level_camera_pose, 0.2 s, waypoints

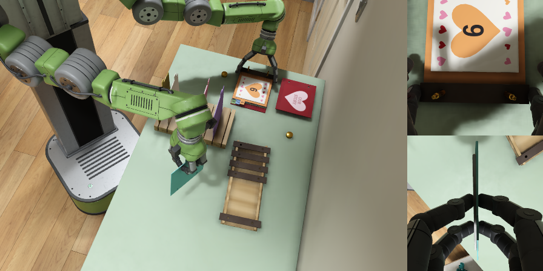R 6 947 488, -2 100 2, 70 3 -71, 0, tips 18 -6 146, 18 8 146, -18 8 146, -18 -6 146. L 281 1184 1014, -14 87 -48, -96 1 28, 126, tips 18 78 144, 18 -77 145, -18 -74 146, -18 74 146. Base. Camera 1219, 5 85 52, 100 -6 0
R502737372498600502570503429000t500500500i500500500m500500500r500500500 L570796503486587452404501528126t500500500i500500500m500500500r500500500 B500500500

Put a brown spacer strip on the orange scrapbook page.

Rt500521488i500466478m500466476r500532479 L570797504487587452404501528126t500509495i500490493m500497496r500504496
